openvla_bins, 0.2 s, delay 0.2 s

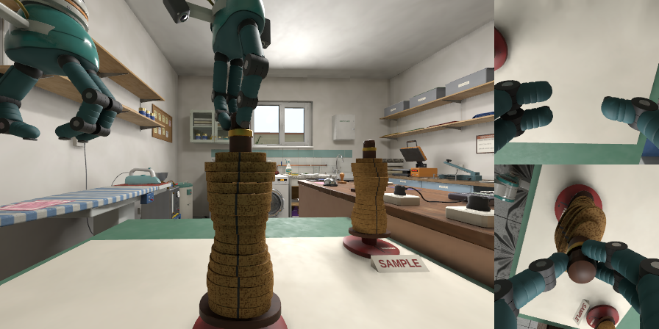R -11 -59 219, 1 100 0, -44 0 90, 15, tips 0 -15 145, 12 12 145, -12 21 146. L -236 -29 213, -1 100 -1, -100 -1 -2, 38, tips 0 28 129, 12 -27 131, -12 -27 131. Base. Head -1 0. Camera 234, 0 -100 0

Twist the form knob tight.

128 128 128 128 128 128 59 128 125 128 128 134 129 128 129 128 128 128 128 128 128 128 76 128 128 128 128 128 128 128 128 128 128 128 128 128 128
